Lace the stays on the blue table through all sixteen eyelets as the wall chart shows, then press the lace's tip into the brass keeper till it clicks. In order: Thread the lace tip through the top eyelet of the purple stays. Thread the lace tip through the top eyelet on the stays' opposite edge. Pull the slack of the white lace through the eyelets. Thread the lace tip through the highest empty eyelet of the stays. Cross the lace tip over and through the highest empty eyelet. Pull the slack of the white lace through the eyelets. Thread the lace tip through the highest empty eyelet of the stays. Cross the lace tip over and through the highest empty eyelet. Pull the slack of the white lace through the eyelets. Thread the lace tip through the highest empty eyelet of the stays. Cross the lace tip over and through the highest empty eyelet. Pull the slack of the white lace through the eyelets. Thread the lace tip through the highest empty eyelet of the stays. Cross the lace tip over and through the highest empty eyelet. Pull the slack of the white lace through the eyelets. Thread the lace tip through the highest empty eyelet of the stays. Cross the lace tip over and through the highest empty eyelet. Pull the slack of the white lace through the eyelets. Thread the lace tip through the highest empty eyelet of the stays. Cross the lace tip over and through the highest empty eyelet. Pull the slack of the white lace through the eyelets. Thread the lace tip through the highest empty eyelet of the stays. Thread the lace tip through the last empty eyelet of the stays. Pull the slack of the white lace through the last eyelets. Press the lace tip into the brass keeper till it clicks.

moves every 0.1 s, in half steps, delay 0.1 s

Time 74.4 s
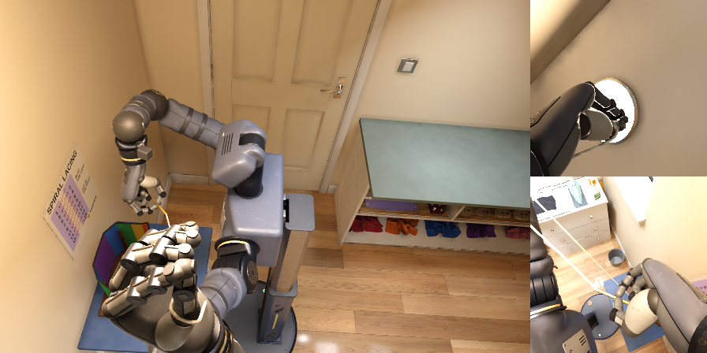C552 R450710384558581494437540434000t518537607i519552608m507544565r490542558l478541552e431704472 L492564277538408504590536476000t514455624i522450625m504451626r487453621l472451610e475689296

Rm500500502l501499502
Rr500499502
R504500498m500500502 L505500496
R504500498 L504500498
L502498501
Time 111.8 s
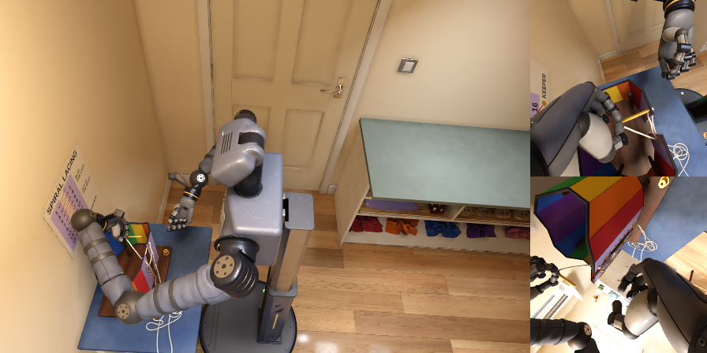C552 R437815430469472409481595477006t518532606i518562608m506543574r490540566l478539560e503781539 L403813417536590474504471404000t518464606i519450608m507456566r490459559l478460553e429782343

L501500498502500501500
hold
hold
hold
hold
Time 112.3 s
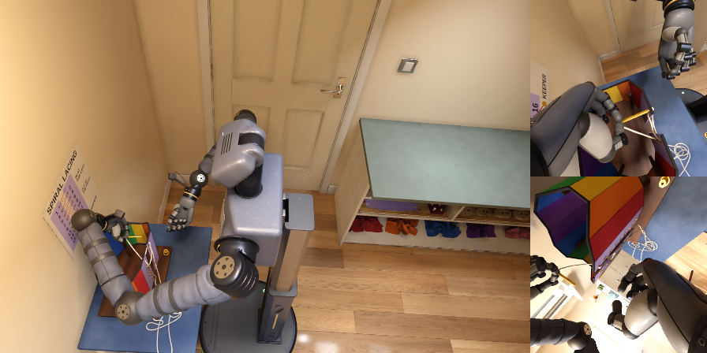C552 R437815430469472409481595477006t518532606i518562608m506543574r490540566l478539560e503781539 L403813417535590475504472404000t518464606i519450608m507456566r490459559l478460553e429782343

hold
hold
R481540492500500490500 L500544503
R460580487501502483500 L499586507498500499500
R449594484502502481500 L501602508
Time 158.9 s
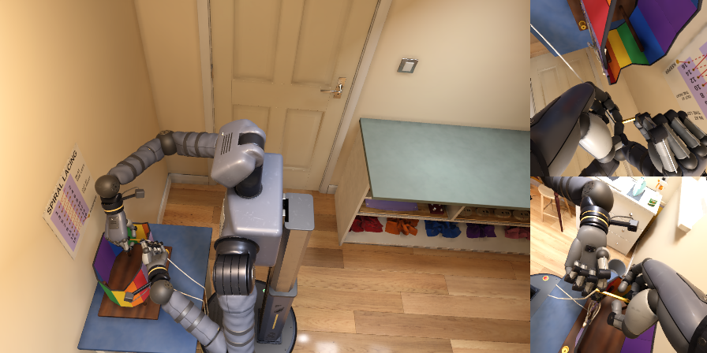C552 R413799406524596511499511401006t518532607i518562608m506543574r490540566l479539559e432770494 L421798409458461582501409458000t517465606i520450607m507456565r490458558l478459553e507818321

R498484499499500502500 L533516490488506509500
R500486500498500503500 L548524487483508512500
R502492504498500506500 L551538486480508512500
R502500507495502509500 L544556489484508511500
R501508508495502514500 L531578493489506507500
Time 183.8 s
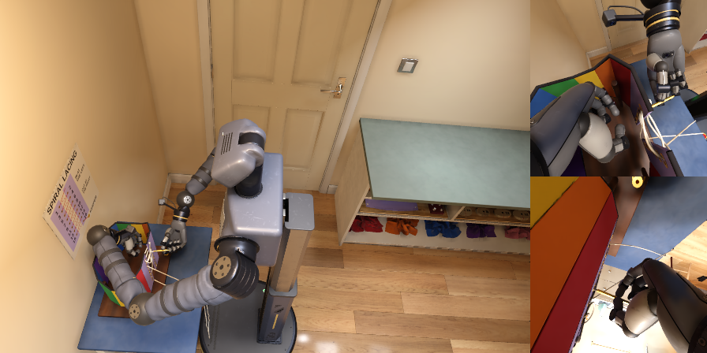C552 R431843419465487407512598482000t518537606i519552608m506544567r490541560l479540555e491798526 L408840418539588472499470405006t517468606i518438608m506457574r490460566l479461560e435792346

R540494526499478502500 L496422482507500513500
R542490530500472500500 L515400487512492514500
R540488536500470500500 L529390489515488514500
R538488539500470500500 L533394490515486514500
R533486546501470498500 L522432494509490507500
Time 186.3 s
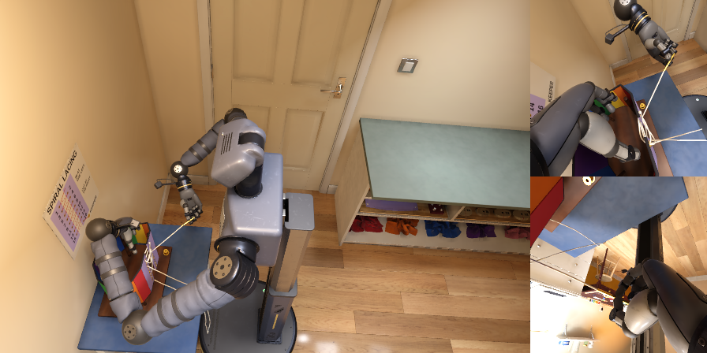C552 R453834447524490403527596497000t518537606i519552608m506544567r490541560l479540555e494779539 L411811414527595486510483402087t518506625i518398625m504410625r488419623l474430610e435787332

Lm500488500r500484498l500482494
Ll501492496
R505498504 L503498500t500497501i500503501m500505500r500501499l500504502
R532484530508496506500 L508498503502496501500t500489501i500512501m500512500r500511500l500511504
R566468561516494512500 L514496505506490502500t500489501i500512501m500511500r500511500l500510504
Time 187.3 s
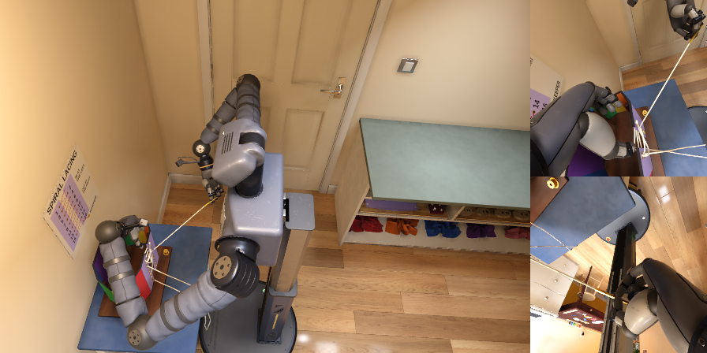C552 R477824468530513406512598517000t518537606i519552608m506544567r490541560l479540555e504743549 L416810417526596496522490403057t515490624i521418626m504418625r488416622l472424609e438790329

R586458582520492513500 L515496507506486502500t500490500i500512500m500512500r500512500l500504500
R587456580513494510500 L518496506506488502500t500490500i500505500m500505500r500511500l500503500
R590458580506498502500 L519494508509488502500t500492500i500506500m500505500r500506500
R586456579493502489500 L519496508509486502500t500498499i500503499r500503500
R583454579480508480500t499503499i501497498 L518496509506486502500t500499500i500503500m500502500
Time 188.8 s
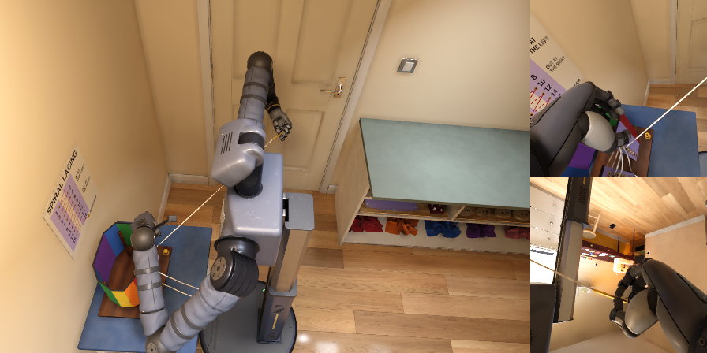C552 R543785529506465407553580473000t518537606i520552608m506544565r490543558l478542552e514713543 L428807424517596523556509418026t515474624i521433625m504433626r488432622l472430609e450800324

R558454555513490510500 L518496506507486501500
R552454550524486521500t500502499i500497498m500500501r500500501l501499501 L519496505506486502500
R550454549532482527500m500500502r500499502 L518496506506488502500
R550454546535482530500l500499502 L518498506506488502500
R550454546535482530500 L515502509506488502500
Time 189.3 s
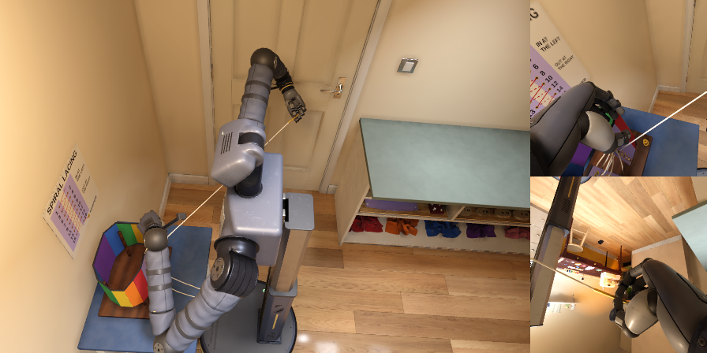C552 R558774543520484403542590494000t518537607i519552608m506544566r490542559l479541553e517707540 L433806426513594530566515426026t515474624i521433625m504433626r488432622l472430609e455804325

R549454548535482530500 L513510510504490501500
R549456548535482530500 L513518510
R550454546535482530500 L510528510e514510498
R548454545535482530500m500499501r500500501 L507532511e515510497
R548454545535482530500 L504534511e516510499
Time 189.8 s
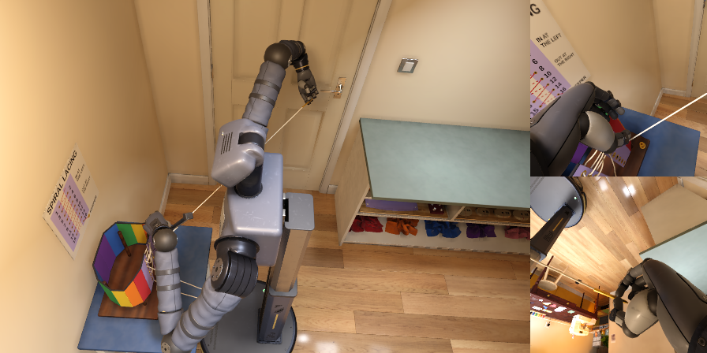C552 R572763556534523409514595529000t518537607i519552608m506544567r490542560l478540554e529694529 L435810429511594533570517430026t515474624i521433625m504433626r488432622l472430609e460808326

R551454545535482530500 L506534512e520512500
R551454545534482529500 L506536512e520512500
R551456545534482529500 L507534513e520512500
R551456545535482530500 L506536512e519512502
R553456543535482530500e562542485 L506536512e519510502
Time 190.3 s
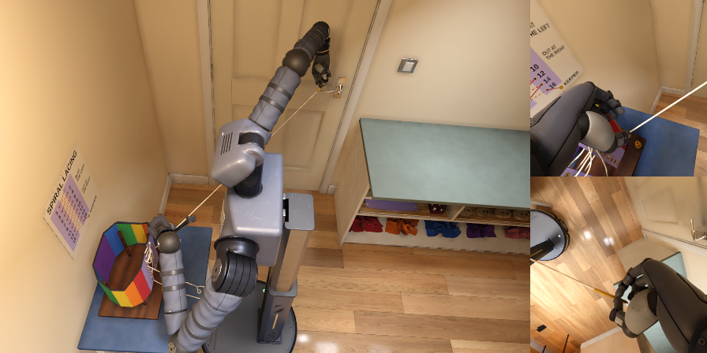C552 R585753569537559428483580557000t518537607i519552608m506543568r490542560l478540554e544693520 L437819432511594533570517430026t515474624i521433625m504433626r488432622l472430609e464811326

R552458540532482527500e556556500 L505534509e517510501
R536474525521490519500e529544508 L505522506e512506501
R513490510508496506500e508518506 Le506502499
Re500502500
L496500499
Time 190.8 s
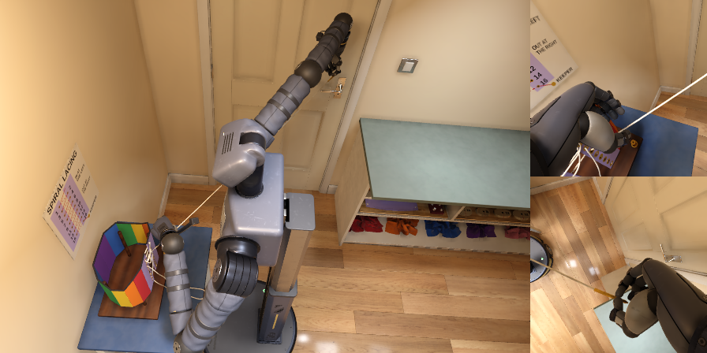C552 R594746576532577445465563569000t518537607i519552608m506543568r490542560l478540554e554702519 L438825434511594533570517430026t515474624i521433625m504433626r488432622l472430609e468813327

hold
R501500498
hold
hold
hold
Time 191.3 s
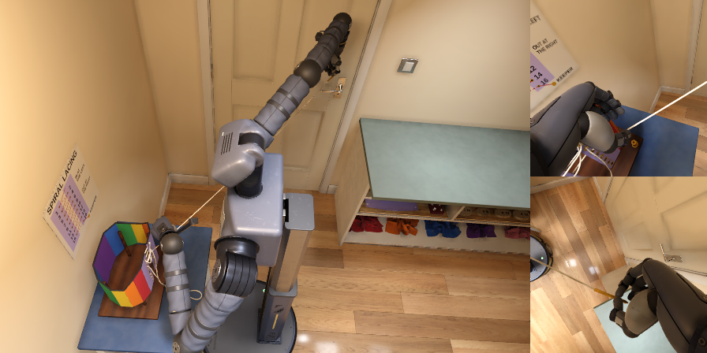C552 R594746576532577445465564569000t518537607i519552608m506543568r490542560l478540554e554702519 L438825434511594533570517430026t515474624i521433625m504433626r488432622l472430609e468813327

hold
hold
hold
hold
hold
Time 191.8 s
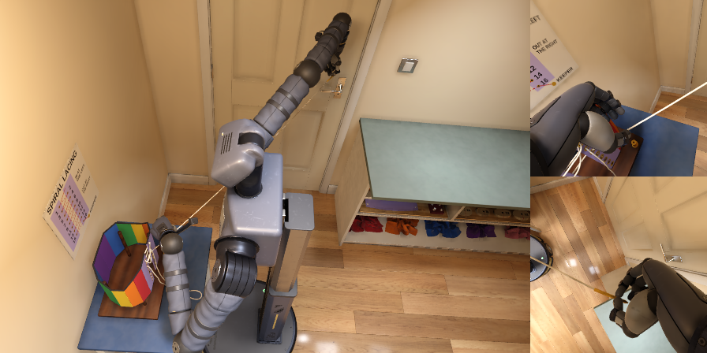C552 R593746576532577445465564569000t518537607i519552608m506543568r490542560l478540554e554702519 L438825434511594533570517430026t515474624i521433625m504433626r488432622l472430609e468813327

hold
hold
hold
hold
L502514504502498501500
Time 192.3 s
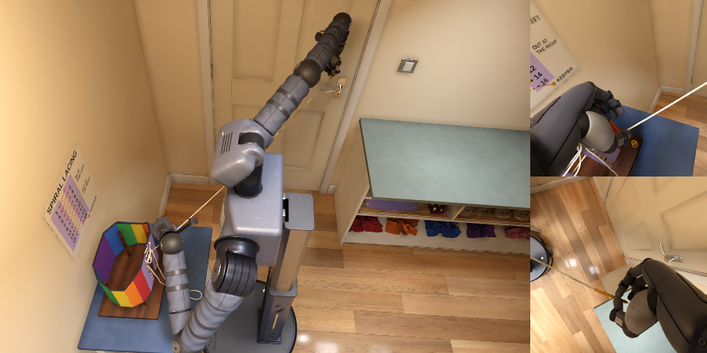C552 R593746576532577445465564569000t518537607i519552608m506543568r490542560l478540554e554702519 L438825434511594533570517430026t515474624i521433625m504433626r488432622l472430609e468813327

L503528510
L506534512
L504532511
L506534512
L504532511502498501500
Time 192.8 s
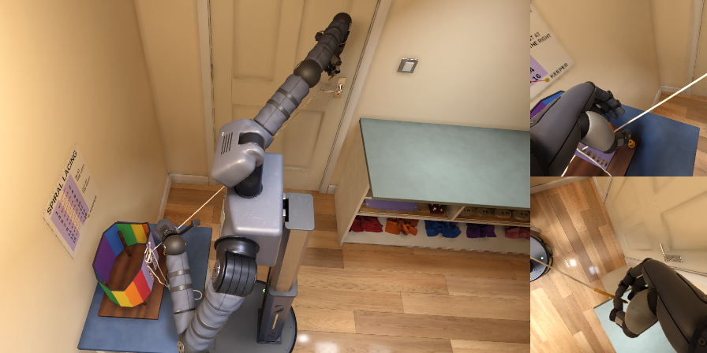C552 R594746576532577445465564569000t518537607i519552608m506543568r490542560l478540554e554702519 L439833436510594534570517431026t515474624i521433625m504433626r488432622l472430609e471815328

L502520507
hold
hold
Lt500496500i500503500m500505499r500505500l500504500
Lt500495500i500504500m500506499l500505500
Li500504500m500505500r500506500l500506500
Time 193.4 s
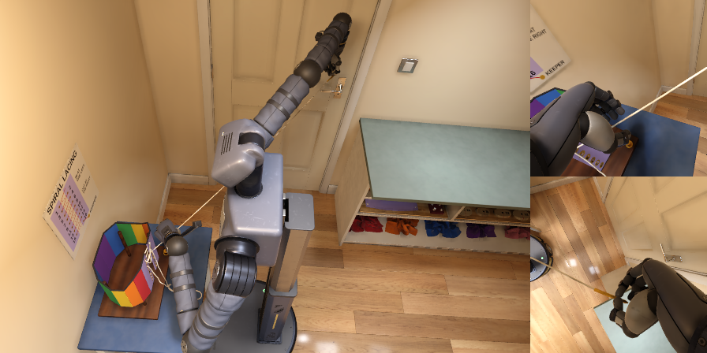C552 R594746576532577445465564569000t518537607i519552608m506543568r490542560l478540554e554702519 L439836438509593534571518432025t515473624i521433625m504434625r488433622l472431609e474816329

Lt500496500i500504500m500504500r500506500l500506500
Lt500496500i500504500m500504500r500506500l500506500
Lt500496500i500504500m500505500r500506500l500506500
Lt500496500i500505500m500505500r500506500l500506500
Lt500496500i500505500m500505500r500506500l501506500
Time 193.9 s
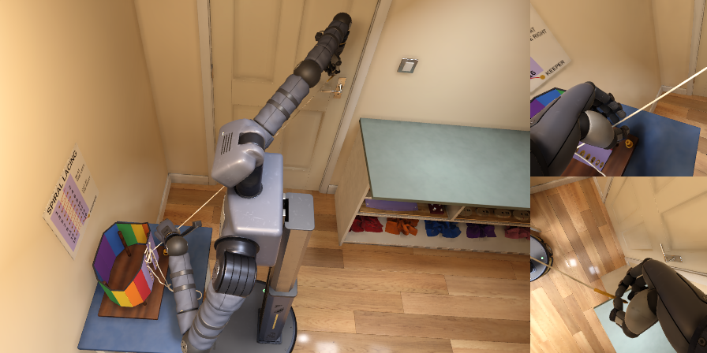C552 R594746576532577445465564569000t518537607i519552608m506543568r490542560l478540554e554702519 L439836437509593534571518432010t515466624i521440625m504442625r488443622l472441610e474816329

Lt500496500i500505500m500505500r500506499l501506500
Lt500496500i500505500m500505500r500506499l500506500
Lt500496500i500505500m500505500
Lt500495500i500505500m500505500
Lt500494500i500506499
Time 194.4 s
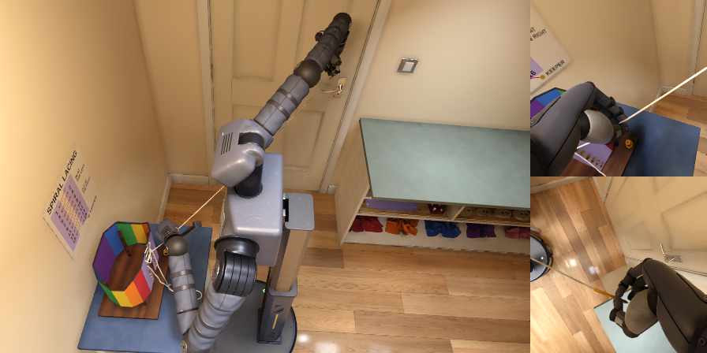C552 R594746576532577445465564569000t518537607i519552608m506543568r490542560l478540554e554702519 L439836437509593534571518432000t515461625i521447626m504450626r488452621l472450610e474816329

Lt500493499i500506498
Lt500494499i500504499
Lt500491497i500506498m500503498
Lt501487495i499509497m500504498
Lt501485494i499510496m500505497
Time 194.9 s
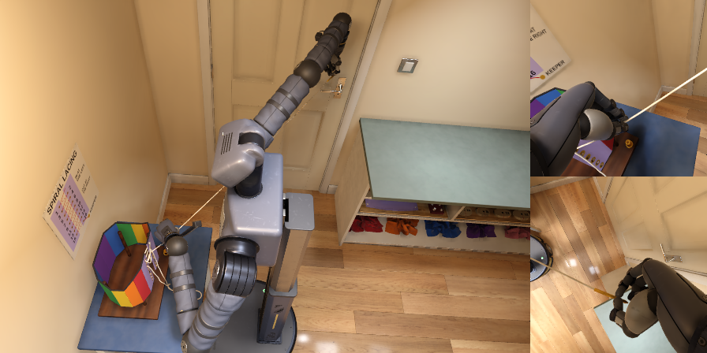C552 R594746576532577445465564569000t518537607i519552608m506543568r490542560l478540554e554702519 L439836437509593534571518432000t515460626i522448626m504452626r488453621l472451610e474816329

hold
hold
Lm501503499
hold
R491508498498500503500 L501490498501500498500
R459540488486498512500 L503454492510502490500
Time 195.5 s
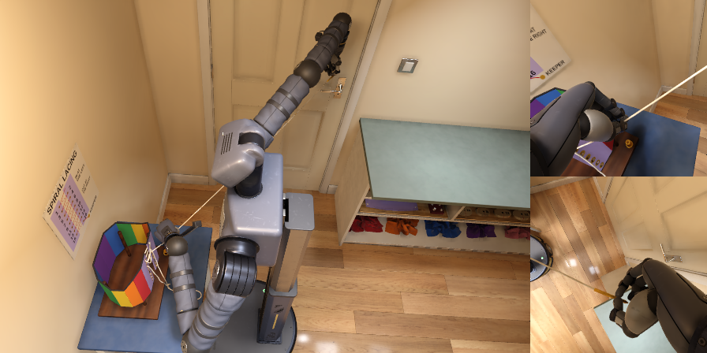C552 R594746576532577445465564569000t518537607i519552608m506543568r490542560l478540554e554702519 L439836437509593534571518432000t515457624i522449626m504453625r488453621l472451610e474816329

R424574477472496519500 L505420486519504482500
R408588472467494523500e498506506 L507404485524506478500
R406590470467494523500e495514514 L508402486524504478500
R406590470466494521500e497526520 L508400486523504477500
R406590470466494521500t500503498e500538526 L508402486523504477500
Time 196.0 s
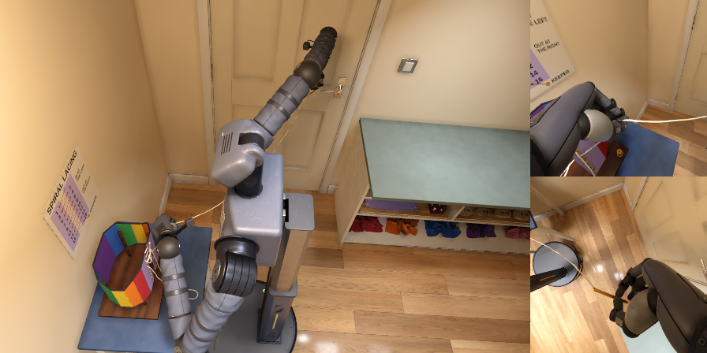C552 R575764570523567430452571552000t518537606i519552608m506543568r490542560l478540554e554704520 L441816435523584548572519433000t515457624i522449626m504453625r488453621l472451610e469812324

R408592472466496524500t500504498i500496498m500501499r500500499e504552528 L509402485524506478500
R408590472467496523500r500500498l501501499e505564529 L511400483524506478500
R406586468470494522500i501496498m500501498 L507396478523506480500
R404578461474494520500m500500499e509562517 L505394471520506480500
R401562451482492517500t500503499i501497498e516542502 L501388463519508482500
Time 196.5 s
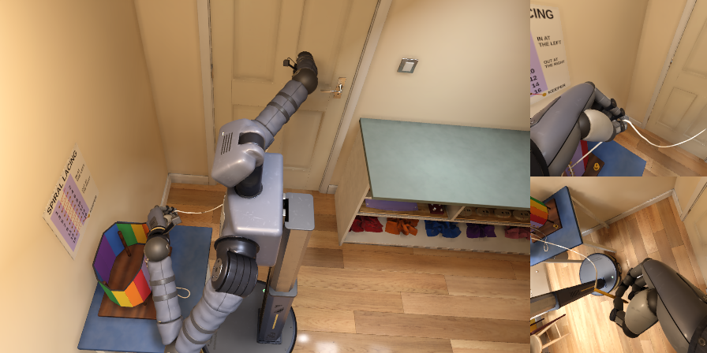C552 R550787562516547413435571527000t517537606i519552609m506544566r490542559l479541553e555718527 L444789431541566563572519433000t515457624i522449626m504453626r488453621l472451610e462807320

R399544442491490511500t500503498m500500501l500499500e515512491 L500382454521510483500
R397526430502490507500t500504498i500496497e511482486 L499378449521510483500
R395516423506490505500m500500499e508472483 L499378446519510482500
R393510419509490505500i501495497r499501499l500501499e504470485 L499378446518510483500
R393510419511490506500e498478493 L499378449519510485500
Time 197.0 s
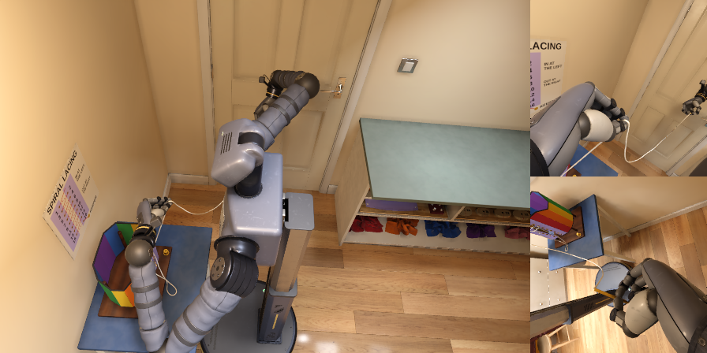C552 R522798546520542411427566515000t517537606i519552608m506544566r490541559l478540553e557720526 L444757419555547569570519431000t515457624i522449626m504453626r488453621l472451610e453797315

R394510421511490506500 L498378450519512485500
R393512422510490503500 L500380452518512483500
R393510422510490503500 L501378450518510483500
R393510419511490506500 L500376447521510483500r500501500
R393510419511490506500 L503380444521508483500
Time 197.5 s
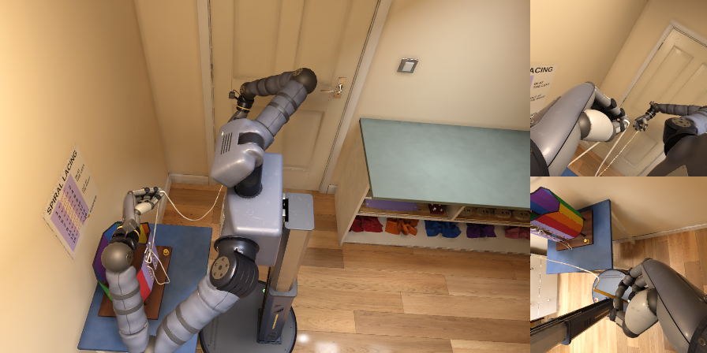C552 R493801525528550418423563512000t517537606i519552608m506544565r490542558l478541552e553716527 L444725406566527570566521428000t514457624i522449626m504453626r488452621l472451610e443786314

R394512421509490505500 L505382441521506483500
R394512421509490505500 L509384433522504484500
R396510419509490505500 L511388427522502484500
R396510419511490506500 L514392423522500484500
R397510418509488507500 L515394418522498484500
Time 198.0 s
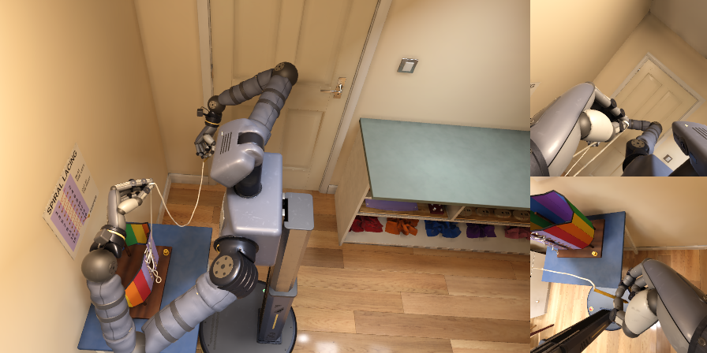C552 R465805504534558426420559509000t517537606i519552608m506544565r490542558l478541552e536720539 L445693390572504569566525430000t513456624i522450625m504452627r487452622l472451610e436774313

R403506417508486506500 L515394418524498486500
R414498415508482506500 L514394420524498486500
R436484413507474508500 L514394423522498484500
R460472408503466510500t500503499i501496498 L516394421522498484500
R478460404501458511500m500500501r500500501l501499501 L520394419524498486500
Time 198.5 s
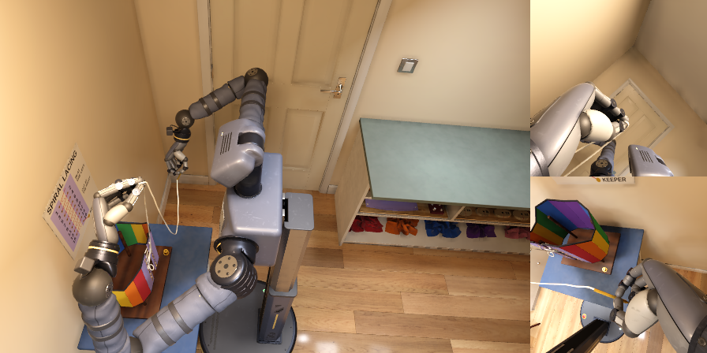C552 R441805482542565437416554499000t517537606i519552608m506544565r490542558l478541552e510737548 L448664369569480569572529437000t513456624i522450625m504452627r487452622l472451610e436762306

R489454400501454511500m500500502r500499502 L520396419524496486500
R494452399500452510500l501499502 L520396419522496484500
R493450401500452510500m500500502 L520396419525496484500r500502499
R493450401500450510500 L528400418525494484500
R496452401500450510500t500504498i500496497m500499500 L537404417528490484500
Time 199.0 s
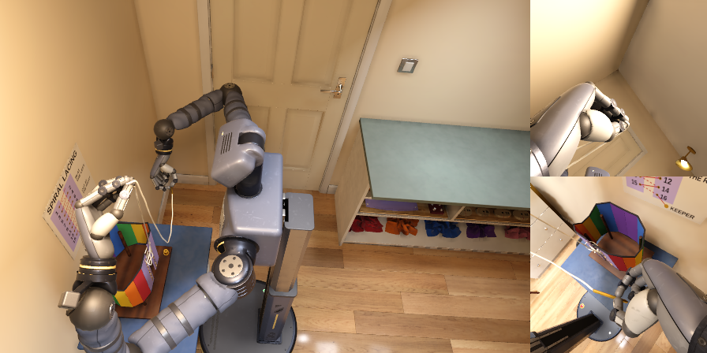C552 R437793457558570459419546464000t518537607i520552609m506544567r490541560l479540554e484755545 L452636347563457565577532445000t513457624i522450625m504451627r487453621l472451610e440746298

R497450399500450510500m500500499r500500499l500501499 L547404413529488485500
R501448397500450510500t500503499i500497498 L553414415527488485500
R501450397500452510500r501500500 L536450447516492492500t504491497
R500456409500456510500m500500501r500500501l500500501e397488405 L511486483505496496500
R495476448501474506500e440486441
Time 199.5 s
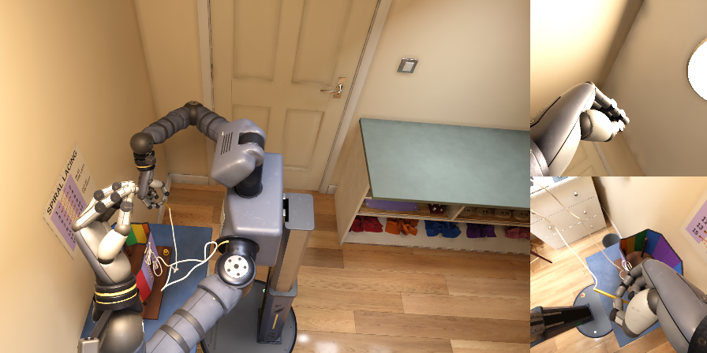C552 R437781431564576488439539431000t517537607i519552609m506544567r490541559l478541554e450762525 L462614327552437558585533459000t512454623i522453624m504450627r487454621l472451610e451733288

R494492485e480492480 Lt503499500i499499500m500501497r500495501l501497500
R499500504498500499500
Lt503497500
Lt503499500m501502499
Li500501500
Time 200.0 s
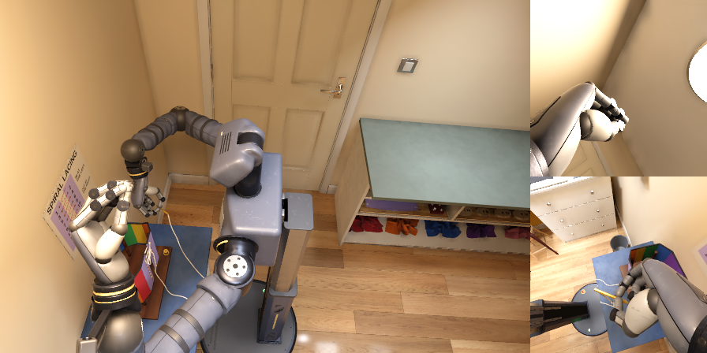C552 R436778425563577495447539424000t517537607i519552609m506544568r490541560l478541555e442761517 L461614328551437559586532460000t512454623i521450625m503448626r487450622l473448610e452733287

Lt503501500i500501500
R496500499 L494502498
R496500499 L496500499t502501500i501500500m500502499
hold
Lt502500499
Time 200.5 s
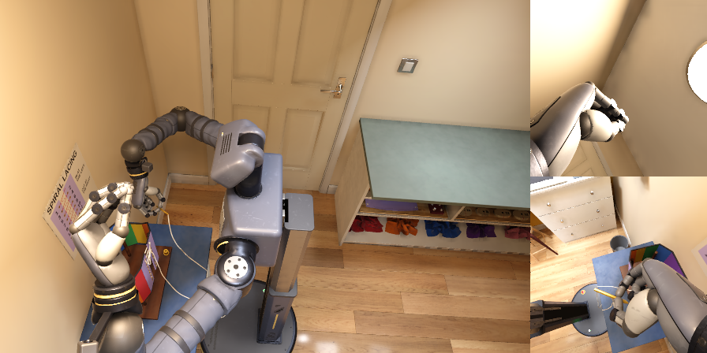C552 R436777425563577495447538424000t517537607i519552609m506544568r490541560l478541555e442761517 L461614327551437559586532460000t512455623i522451625m504448626r487449622l473448610e452733287

L503500500m500502499
hold
hold
hold
Li500499500
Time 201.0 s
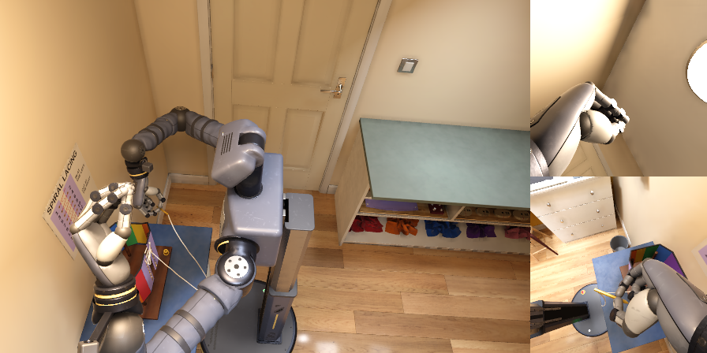C552 R436777425563578495447538424000t517537607i519552609m506544568r490541560l478541555e442761517 L461614327551437559586532460000t512455622i522451625m503448626r487449622l473448610e452733288

Lt501500500
hold
hold
hold
hold
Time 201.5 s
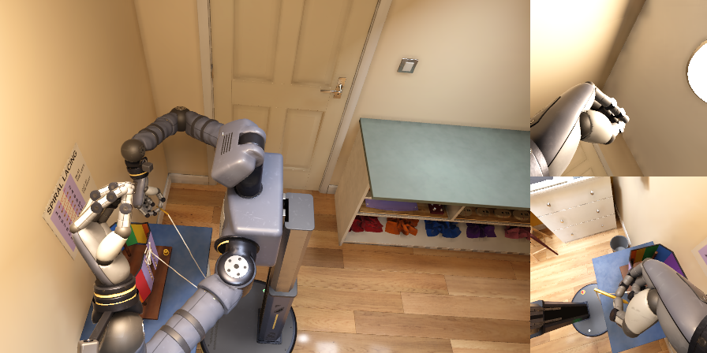C552 R436777425563578495447538424000t517537607i519552609m506544568r490541560l478541555e442761517 L461614327551437559586532460000t512455622i522450625m503448626r487449622l473448610e452733288

hold
hold
hold
hold
hold
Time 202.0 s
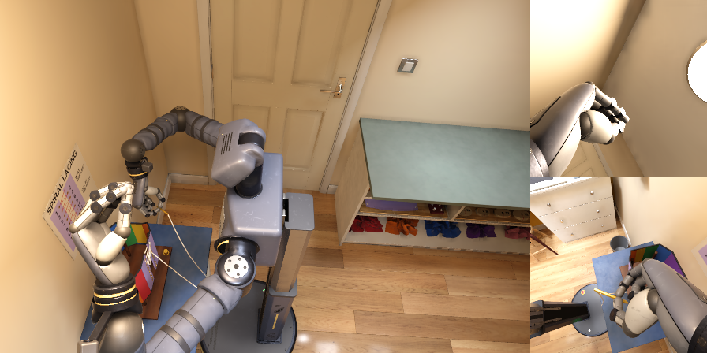C552 R436777425563577495447538424000t517537607i519552609m506544568r490541560l478541555e442761517 L461614327551437559586532460000t512455622i522450625m503448626r487449622l473448610e452733288

hold
hold
hold
Li501499501
L500500500
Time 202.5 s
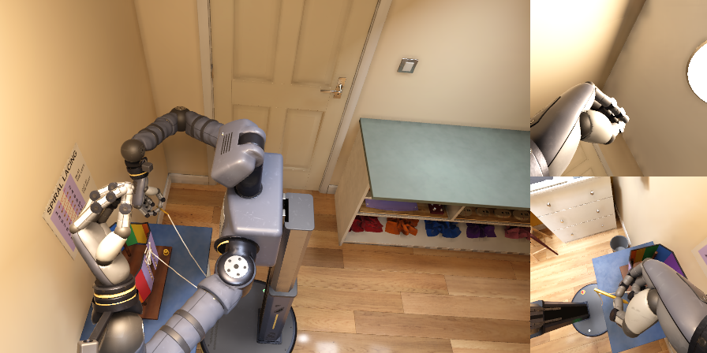C552 R436777425563577495447538424000t517537607i519552609m506544568r490541560l478541555e442761517 L461614327551437559586532460000t512455622i522450625m503448626r487449622l473448610e452733288

hold
hold
Li499501499
hold
hold
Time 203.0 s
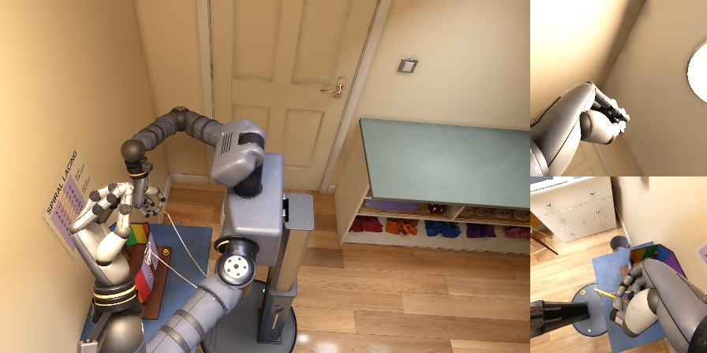C552 R436777425563577495447538424000t517537607i519552609m506544568r490541560l478541555e442761517 L461614327551437559586532460000t513456622i523449626m503448626r487449622l473448610e452733288

hold
hold
hold
hold
hold
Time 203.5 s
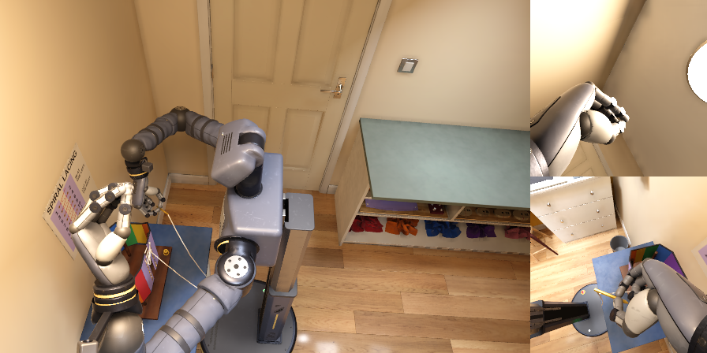C552 R436777425563577495447538424000t517537607i519552609m506544568r490541560l478541555e442761517 L461614327551437559586532460000t513456622i523449625m503448626r487449622l473448610e452733288

Lm500502499
hold
hold
Li499502500
Lt500499500
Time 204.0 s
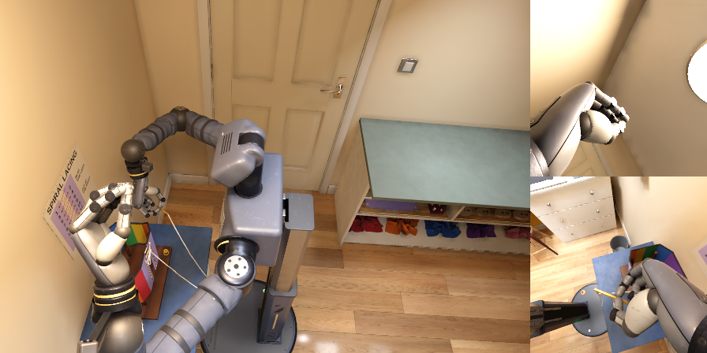C552 R436777425563577495447538424000t517537607i519552609m506544568r490541560l478541555e442761517 L461614327551437559586532460000t513456622i523449625m503449626r487449622l473448610e452733288

hold
Lm501502499
hold
hold
hold
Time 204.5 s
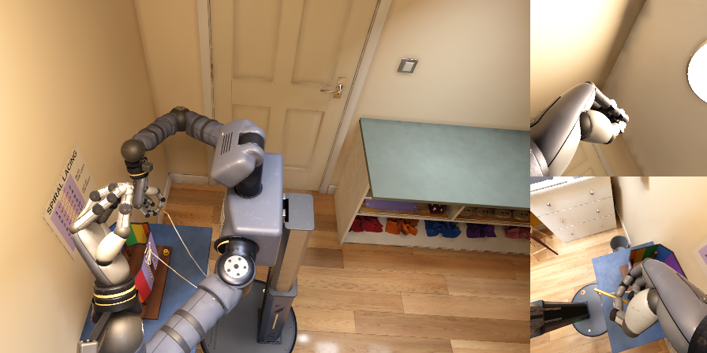C552 R436777425563577495447538424000t517537607i519552609m506544568r490541560l478541555e442761517 L461614327551437559586532460000t513456623i522449626m504449626r487449622l473448610e452733288

hold
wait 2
Lt500501500i501498500
Lt500511503i501486503m501507492r501503497l500500499
Lt497532504i499470503m502513474r503514482l505508493
Lt497539502i496456500m502510459r503516462l509517475
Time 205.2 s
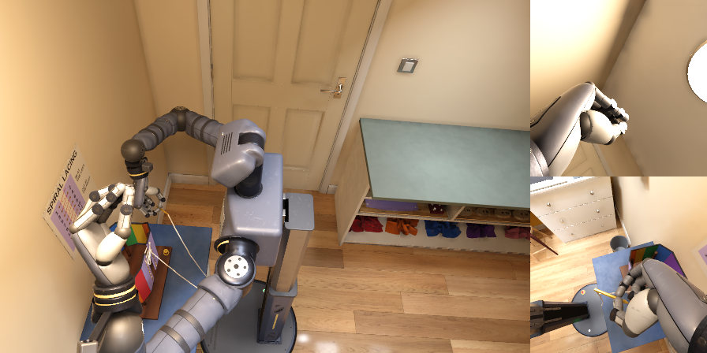C552 R436777425563577495447538424000t517537607i519552609m506544568r490541560l478541555e442761517 L461614327551437559586532460000t514463625i523442628m505454620r488452619l473448609e452733288

Lt501540498i494460496m501500463r502506454l506514459
Lt503528496m500496480r499495468l501504463
Lt503517496i497487496r499494486l499497480
Li498494498m500498496l500498494
Lr500500498
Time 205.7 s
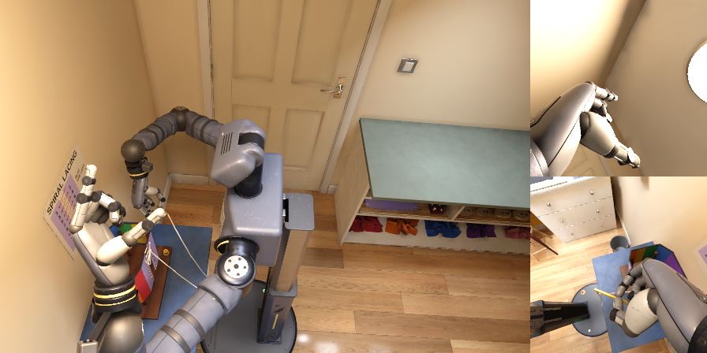C552 R436777425563577495447538424000t517537607i519552609m506544568r490541560l478541555e442761517 L461614327551437559586532460070t514512623i517396624m506458577r490460568l479462563e452733288

Lt500501500r500500499l500500499
R499488502497500500500 L499510502500500497500t500488502i499505501l499498497
R498442509487504507500 L491552508492504491500t501483501i499512501
R496394515477508513500 L482594514485508483500t501485498i500512501
R497372518472510514500 L478614516483510479500t501489493i500513493
